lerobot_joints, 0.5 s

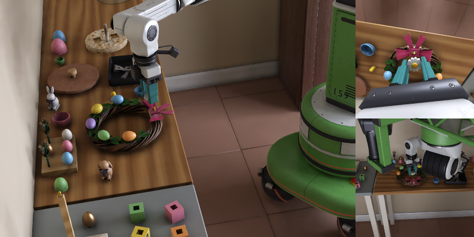R joints -108 -60 100 85 -122 96 -154, 785 -222 110, 0 -1 -100, 31 95 -1, 34. Torso joints 501. Base. Camera 1746 917 1117, -55 -59 -60, -69 72 -7
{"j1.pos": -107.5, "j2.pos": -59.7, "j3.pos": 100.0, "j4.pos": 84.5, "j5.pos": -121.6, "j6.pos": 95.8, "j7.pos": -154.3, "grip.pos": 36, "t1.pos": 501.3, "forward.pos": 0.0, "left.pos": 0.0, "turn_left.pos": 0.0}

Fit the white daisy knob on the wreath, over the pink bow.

{"j1.pos": -106.7, "j2.pos": -59.1, "j3.pos": 99.2, "j4.pos": 84.9, "j5.pos": -121.6, "j6.pos": 95.2, "j7.pos": -154.5, "grip.pos": 31, "t1.pos": 501.3, "forward.pos": 0.0, "left.pos": 0.0, "turn_left.pos": 0.0}
